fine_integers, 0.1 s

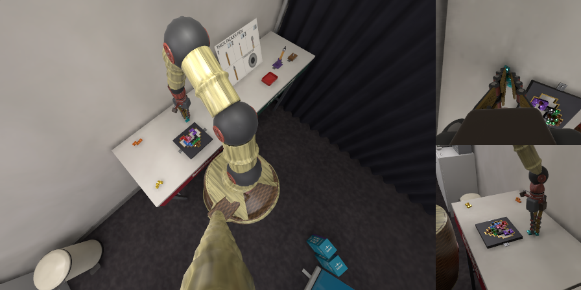R 570 -76 30, -1 0 -100, -90 -44 0, 11. Camera 20 152 892, 26 -25 -93, -69 -73 0
56979,-7592,3016,26645,-16615,-80,1063

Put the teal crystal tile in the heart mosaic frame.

56991,-7525,3984,26649,-16622,-67,2
